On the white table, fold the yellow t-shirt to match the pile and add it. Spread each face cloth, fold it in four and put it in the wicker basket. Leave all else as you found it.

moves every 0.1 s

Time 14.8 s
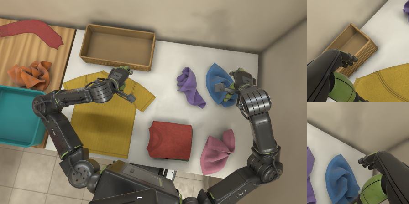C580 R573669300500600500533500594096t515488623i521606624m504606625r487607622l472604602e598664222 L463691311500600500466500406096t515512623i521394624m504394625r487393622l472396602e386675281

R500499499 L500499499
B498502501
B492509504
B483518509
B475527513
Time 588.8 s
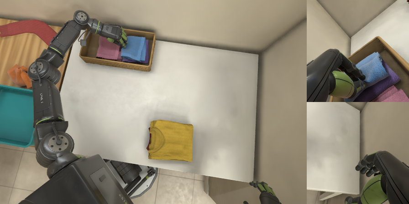C580 R589678195494600503546500589061t515509624i521584625m504585625r488585622l472587610e548650107 L456704368540592493410540515000t516462624i522448626m505449625r488453622l473451609e387661311

L500490498
L500490498
L500490499
L500490499
L500490499
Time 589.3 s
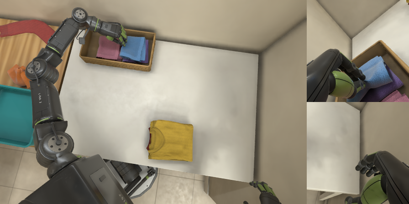C580 R589678195494600503546500589061t515509624i521584625m504585625r488585622l472587610e548650107 L457699368540592493410540515000t516462624i522448626m505449625r488453622l473451609e386659311

L500490499
L500491499
L500494499
hold
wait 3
L499500499
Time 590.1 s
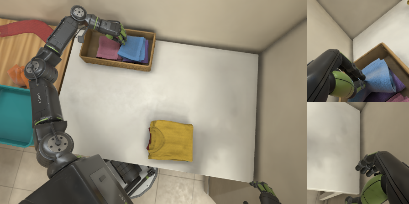C580 R589678195494600503546500589061t515509624i521584625m504585625r488585622l472587610e548650107 L457697368540591493410540515000t516462624i522448626m505449625r488453622l473451609e386658311

L498502499
L496506499
L496508500501500501500
L496508500501500502500
L496509500500500502500
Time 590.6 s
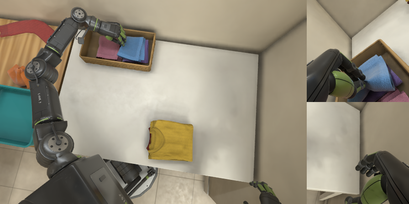C580 R589678195494600503546500589061t515509624i521584625m504585625r488585622l472587610e548650107 L455700368538592494409539515000t516462624i522448626m505449625r488453622l473451609e386659311

L496509500500500502500
L497509500501500502500
L497509500501500503500
L497509499501500503500
L498509499501500503500
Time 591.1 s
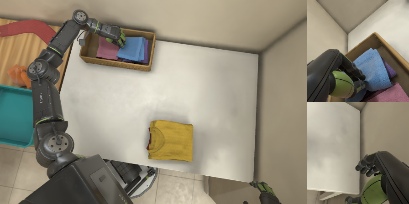C580 R589678195494600503546500589061t515509624i521584625m504585625r488585622l472587610e548650107 L454706368534594494408535516000t516462624i522448626m505449625r488453622l473451609e387661311

L498509500500500503500
L499507500500500503500
L499504499
hold
hold
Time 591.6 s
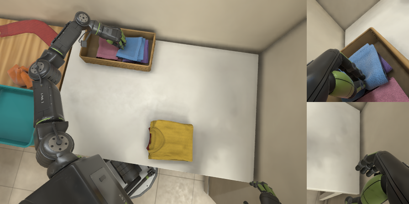C580 R589678195494600503546500589061t515509624i521584625m504585625r488585622l472587610e548650107 L453710368531595495406531516000t516462624i522448626m505449625r488453622l473451609e388662311

hold
hold
Lt506457473i496526486m500511493r499498500l499498501
Lt502478489i498506497m500498498r499488501l498491502
Lt500506499i499488500m500482501r499478501l499481501
Lt499518501i499482499m501478502r500482500l500480500
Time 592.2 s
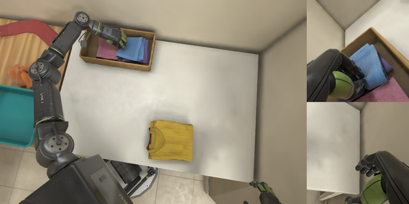C580 R589678195494600503546500589061t515509624i521584625m504585625r488585622l472587610e548650107 L453710368531595495406531516005t515461622i521441626m503440625r487437623l471438610e388662311

Lt500524502i500482498m502480501r501491499l501487499
Lt500516501i500488499m501491500r501493499l501492499
Lt500505500i500497500m501498500l501495499
Lt500499500m500501500
L500498499
hold
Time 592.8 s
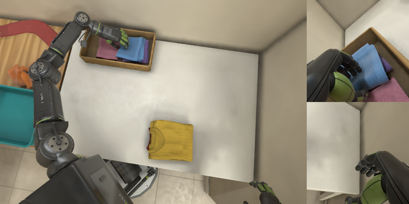C580 R589678195494600503546500589061t515509624i521584625m504585625r488585622l472587610e548650107 L453710368531595495406531516036t515479624i521428625m504427625r488427621l473425609e388662311

hold
L500498500
hold
L500498499
L499497499
L499496499
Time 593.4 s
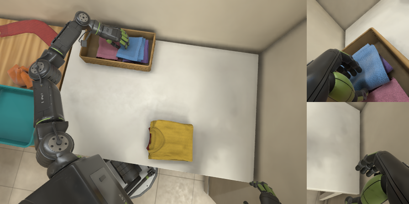C580 R589678195494600503546500589061t515509624i521584625m504585625r488585622l472587610e548650107 L453709369531595494406531516036t515479624i521428625m504427625r488427621l473425609e388662311

L499495499
L499495499
L499493499
L499491499
L499489500
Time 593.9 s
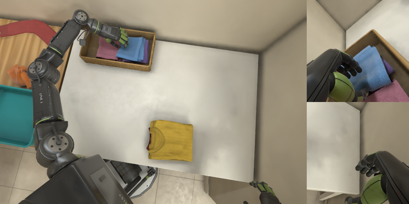C580 R589678195494600503546500589061t515509624i521584625m504585625r488585622l472587610e548650107 L453707369531595495406531516036t515479624i521428625m504427625r488427621l473425609e387660311

L499489500
L499486499
L499480498e495490500
L499476498e495489500
L500475498e497490501
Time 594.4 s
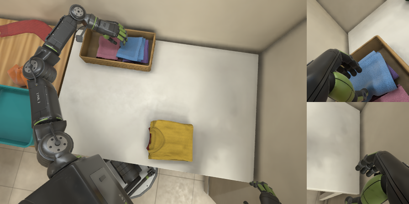C580 R589678195494600503546500589061t515509624i521584625m504585625r488585622l472587610e548650107 L452698369531595495406531516036t515479624i521428625m504427625r488427621l473425609e385657311

L500476499
L499476499
L499481499
L499490499
hold
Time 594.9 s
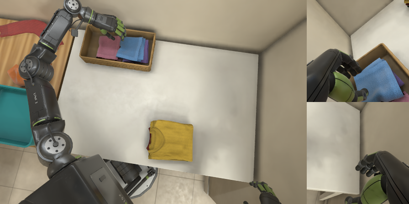C580 R589678195494600503546500589061t515509624i521584625m504585625r488585622l472587610e548650107 L452689368531595495406531516036t515479624i521428625m504427625r488427621l473425609e384654311

L500499499
hold
L499496496t500512500i500488500m500488500r500488500l500488500
L498492491501499501500t500524500i500476500m500477500r500481501l500479498
L497487484501498502500t500525500i500476500m500476500r500479501l500479496
L496482476500497502500r500484499
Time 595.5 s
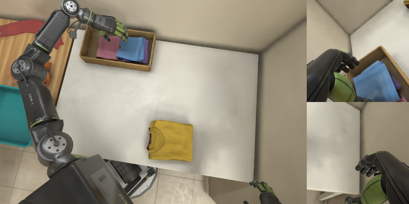C580 R589678195494600503546500589061t515509624i521584625m504585625r488585622l472587610e548650107 L451685364529596496405529514084t515502625i521403626m504404626r487406623l473403606e380651309

L496479470500496502500r500491499
L496480467500496503500
L496482465500495503500
L496485464500494503500
L497487463500494503500
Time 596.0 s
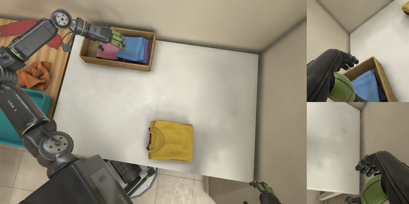C580 R589678195494600503546500589061t515509624i521584625m504585625r488585622l472587610e548650107 L449676346524597499403524505090t515506624i521401626m504401626r487400622l473401605e364636299

L499488463500494503500
L501489462500493503500
L502490461500492504500
L502491461500491504500
L503493463499491503500
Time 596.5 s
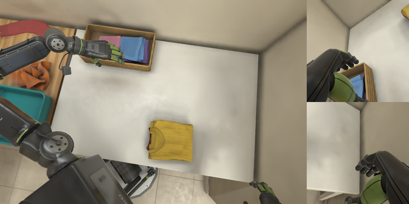C580 R589678195494600503546500589061t515509624i521584625m504585625r488585622l472587610e548650107 L450671326516599502402517490090t515506624i521401626m504401626r487400622l473401605e356621286

L503496468499492502500
L503498476499494502500
L502499485500496502500
L501499494
hold
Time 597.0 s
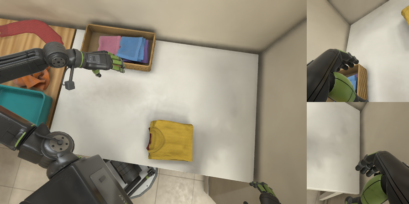C580 R589678195494600503546500589061t515509624i521584625m504585625r488585622l472587610e548650107 L451671317513599503403514482090t515506624i521401626m504401626r487400622l473401605e355612279

hold
hold
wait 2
L500499501
hold
hold
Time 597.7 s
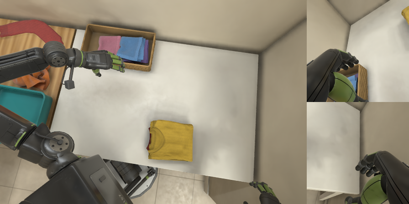C580 R589678195494600503546500589061t515509624i521584625m504585625r488585622l472587610e548650107 L451671317513599503403514482090t515506624i521401626m504401626r487400622l473401605e355612280

L500500500
hold
hold
hold
hold
